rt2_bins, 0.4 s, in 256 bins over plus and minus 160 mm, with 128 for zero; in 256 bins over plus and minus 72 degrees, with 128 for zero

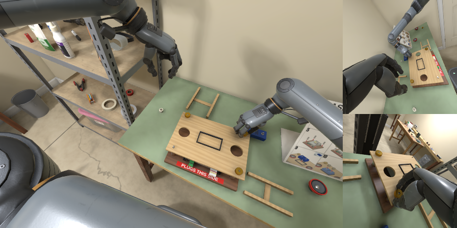R 531 -161 932, 0 -1 -100, -54 84 -1, 29, tips 17 24 123, 26 70 125, 6 69 124, -13 40 67. L 470 178 1198, 0 0 -100, -34 94 0, 32, tips 17 -22 123, 26 -71 125, 6 -71 125, -13 -40 66. Base. Camera 121 25 1494, 56 20 -80, 34 -94 0

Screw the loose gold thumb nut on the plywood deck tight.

0 129 127 126 128 128 165 179 128 128 128 128 128 128 128 128 128 128 128 128 128 128 128 128 128 128 169 128 128 128 128 128 128 128 128 128 128 128 128 128 128 128
